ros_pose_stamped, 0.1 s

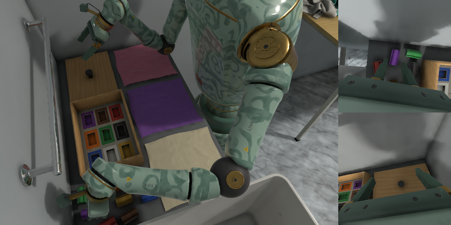R 553 -252 177, 76 -1 -65, 0 -100 1, 110. L 649 329 63, 36 -5 -93, -14 -99 0, 37. Base. Camera 503 583 782, -21 -55 -81, -94 35 -1
right_pose: {position: {x: 0.5532, y: -0.2516, z: 0.1773}, orientation: {x: 0.907, y: 0.000, z: 0.420, w: 0.003}}
right_gripper: {position: 0.1100}
left_pose: {position: {x: 0.6487, y: 0.3292, z: 0.0632}, orientation: {x: 0.980, y: -0.068, z: 0.186, w: 0.013}}
left_gripper: {position: 0.0367}
base: {forward: 0.0000, left: 0.0000, turn_left: 0.000}

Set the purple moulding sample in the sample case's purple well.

right_pose: {position: {x: 0.5533, y: -0.2515, z: 0.1772}, orientation: {x: 0.907, y: 0.000, z: 0.420, w: 0.003}}
left_pose: {position: {x: 0.6491, y: 0.3293, z: 0.0625}, orientation: {x: 0.980, y: -0.068, z: 0.186, w: 0.013}}
